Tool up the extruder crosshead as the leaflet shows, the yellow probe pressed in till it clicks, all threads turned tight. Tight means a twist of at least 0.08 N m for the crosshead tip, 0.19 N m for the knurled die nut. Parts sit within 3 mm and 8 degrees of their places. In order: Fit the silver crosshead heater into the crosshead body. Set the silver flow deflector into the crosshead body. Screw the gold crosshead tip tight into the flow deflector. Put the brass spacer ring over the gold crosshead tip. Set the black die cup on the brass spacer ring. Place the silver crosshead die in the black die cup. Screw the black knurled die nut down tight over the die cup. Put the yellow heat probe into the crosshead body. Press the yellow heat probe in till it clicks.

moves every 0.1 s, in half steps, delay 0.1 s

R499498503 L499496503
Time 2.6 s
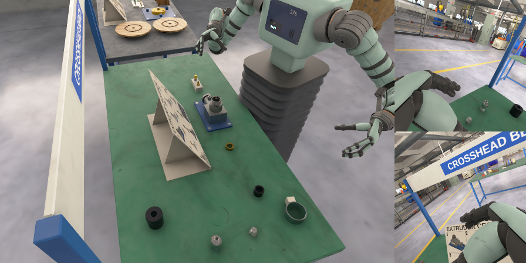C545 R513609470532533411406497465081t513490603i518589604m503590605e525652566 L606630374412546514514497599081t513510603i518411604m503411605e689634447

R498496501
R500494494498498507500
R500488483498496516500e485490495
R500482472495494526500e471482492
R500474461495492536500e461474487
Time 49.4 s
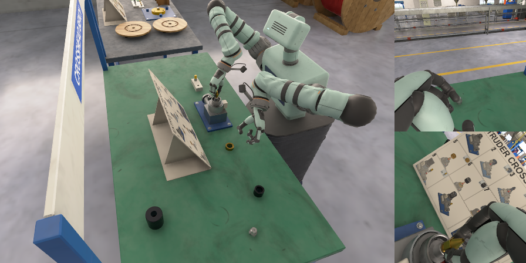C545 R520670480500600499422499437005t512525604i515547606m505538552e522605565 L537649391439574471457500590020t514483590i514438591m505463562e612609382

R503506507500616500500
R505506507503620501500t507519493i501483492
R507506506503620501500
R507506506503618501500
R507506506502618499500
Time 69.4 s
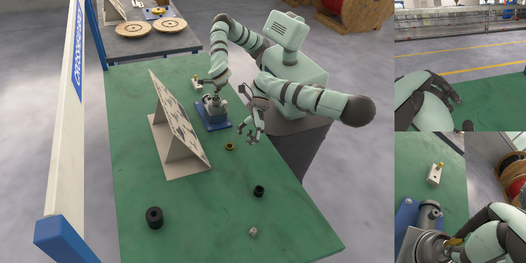C545 R521670480500600500529500596003t516528604i513550606m506537554e526608526 L537649391439574471457500590020t514483590i514438591m505463562e612609382

R499500503499618498500
R500498504500618500500e451554574
R500498504500618500500
R501498504497620499500
R501498504497620499500t499517494
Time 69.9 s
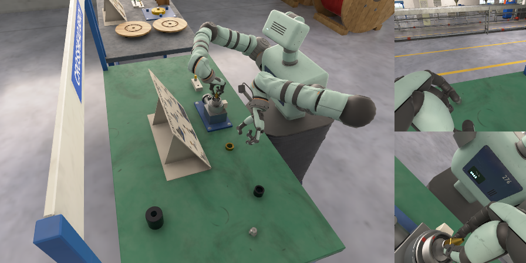C545 R521670480499600501599501517003t517528604i513550606m506538553e511624544 L537649390439574472457500590020t514483590i514438591m505463562e612609382

R501498504497618499500
R501498504497618499500
R501498504497616499500e521476582
R501498504497594499500
R503498501497568499500
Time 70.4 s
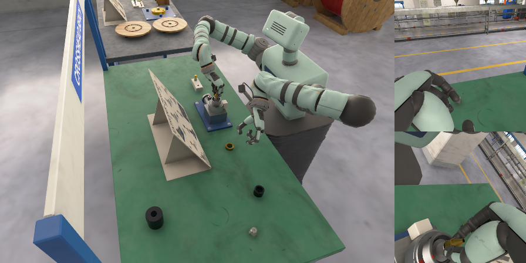C545 R521670480500600501558501419004t515528604i513549606m506538553e512624569 L537649391440574472457500590020t514483590i514438591m505463562e612609382

R503498501497538499500
hold
hold
hold
R503498501500506500500t501510497i502490497
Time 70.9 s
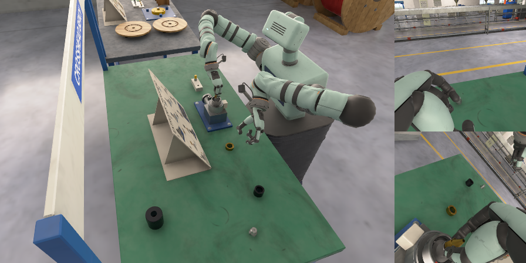C545 R521670480501600500530499404004t514527604i513549606m506538553e515620574 L537649391440574471457500590020t514483590i514438591m505463562e612609382

R503498501500510500500t499500500i500499500
Rt500499500i500501500
R501498502500498500500t500498500i499501500
R501498502500480500500t501498500i500502500
R501498502501458502500t501498500i500502500
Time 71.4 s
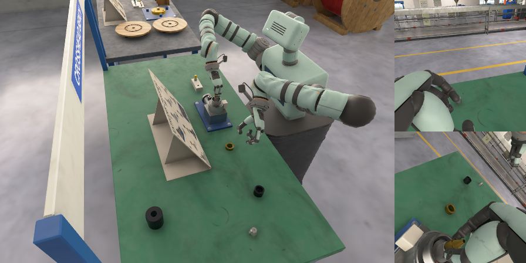C545 R521670480501600500526500404007t513525605i513551606m506538553e515620575 L537649391440574471457500590020t514483590i514438591m505463562e612609382

R501498502501426502500t500495500i500506499m500499503
R503498501500398500500t499497500
R503498501498384501500m500499506
R503498501498382501500m500500505
R503498501500382500500m500500505
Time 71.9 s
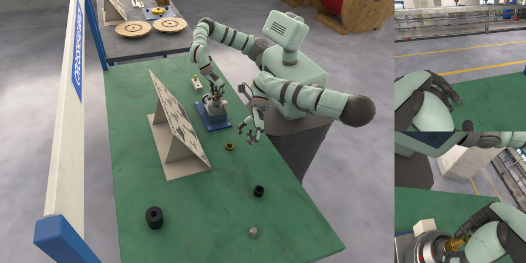C545 R521670480500600500585500448013t513521605i513557605m506537557e510627562 L536649391440574471457500590020t514483590i514438591m505463562e612609382

R504496500501382502500m500499503
R504496500501382502500i500499500m499500502
R503498501501382502500
R501498502501382504500
R501496504500382504500m500500501
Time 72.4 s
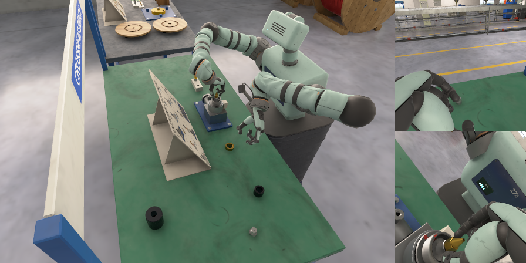C545 R521670480501600499584499554013t513521605i513557605m505536562e515620536 L537649390440574471457500590020t514483590i514438591m505463562e612609382

R501496504499382503500
R500496504501382504500
R500496504500382504500
R500496504499382503500
R501496504501384502500
